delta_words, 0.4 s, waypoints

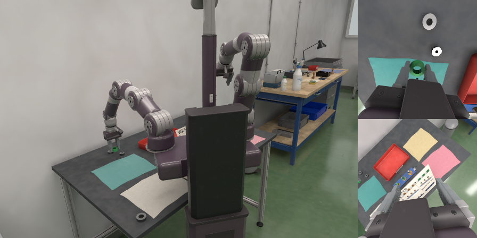R 210 293 1360, -11 84 53, 98 0 20, 94. L -426 682 1383, 0 100 1, 79 -1 62, 38. Base. Camera 761, -1 34 94, 100 4 0

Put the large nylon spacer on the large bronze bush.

R right 1 away 1 L right 154 up 42 away 28 tipnear 1 cw 20 close 5 B500500500
